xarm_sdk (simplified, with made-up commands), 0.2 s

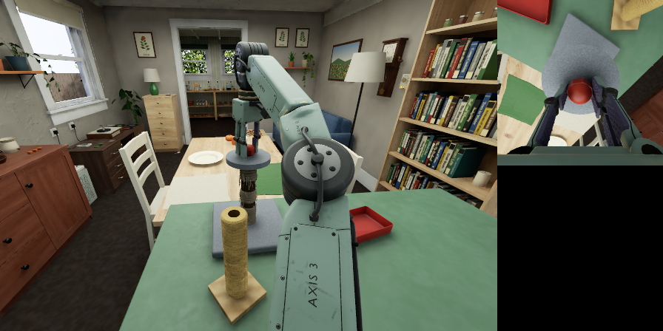R 820 135 310, 6 5 -100, -76 65 -1, 40. Base. Camera 247 18 523, 89 18 -42, 20 -98 0
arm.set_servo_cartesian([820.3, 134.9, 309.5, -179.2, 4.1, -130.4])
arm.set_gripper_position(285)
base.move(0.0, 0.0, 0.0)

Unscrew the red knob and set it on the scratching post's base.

arm.set_servo_cartesian([819.3, 134.7, 310.5, -177.8, 3.3, -108.8])
arm.set_gripper_position(224)
base.move(-0.1, -0.1, 0.0)
